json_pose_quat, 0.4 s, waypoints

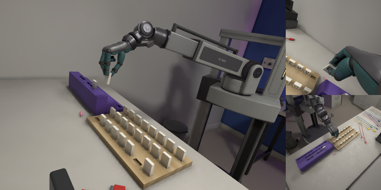R 679 -385 1026, 23 0 -97, 92 -32 22, 5, tips 16 37 122, 24 58 122, 7 57 123, -8 28 64, -17 31 56. Base. Camera 1192 92 1200, -81 -49 -33, -56 81 17
{"arm": {"position": [0.679, -0.385, 1.026], "rotation": [0.067, 0.808, 0.578, 0.094], "gripper": 0.005, "thumb": [0.016, 0.037, 0.122], "index": [0.024, 0.058, 0.122], "middle": [0.007, 0.057, 0.123], "ring": [-0.008, 0.028, 0.064], "little": [-0.017, 0.031, 0.056]}, "base": [0.000, 0.000, 0.000]}

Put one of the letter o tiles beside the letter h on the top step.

{"arm": {"position": [0.619, -0.514, 1.052], "rotation": [0.094, 0.808, 0.567, 0.131], "gripper": 0.000, "thumb": [0.017, 0.054, 0.114], "index": [0.022, 0.050, 0.119], "middle": [0.006, 0.048, 0.118], "ring": [-0.008, 0.029, 0.062], "little": [-0.016, 0.031, 0.057]}}
